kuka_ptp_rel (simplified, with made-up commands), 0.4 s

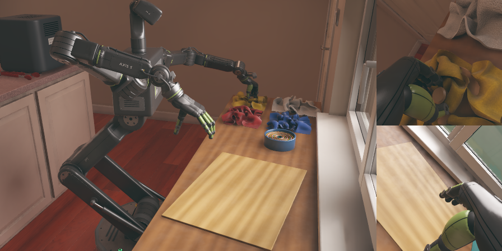R joints 39 136 -43 134 110 -35 14, 300 -411 236, 0 0 -100, 100 0 0, 96, tips 15 -12 123, 21 106 124, 4 106 125, -13 107 122, -28 104 102. L joints 69 69 -80 70 54 -55 60, 534 588 37, 0 -1 -100, -69 -72 0, 23, tips 15 -27 125, 21 -65 126, 4 -65 126, -12 -64 122, -28 -67 110. Torso joints 320. Base. Camera 428 -1537 728, -12 92 -38, 99 13 -1

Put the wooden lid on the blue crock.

R: PTP_REL {A1 0.06, A2 0.01, A3 -0.06, A4 0.00, A5 0.02, A6 0.00, A7 -0.06}
L: PTP_REL {A1 0.84, A2 0.48, A3 0.58, A4 0.64, A5 0.33, A6 -1.27, A7 -0.77}
L: GRIP(5.7)
L: SET_thumb({thumb_x 2.0, thumb_y -25.9, thumb_z -7.1})
L: SET_index({index_x 0.1, index_y 9.2, index_z -3.7})
L: SET_middle({middle_x 0.0, middle_y 1.3, middle_z -1.6})
L: SET_ring({ring_x 0.0, ring_y 2.7, ring_z 0.0})
L: SET_little({little_x -0.1, little_y 3.7, little_z 0.1})
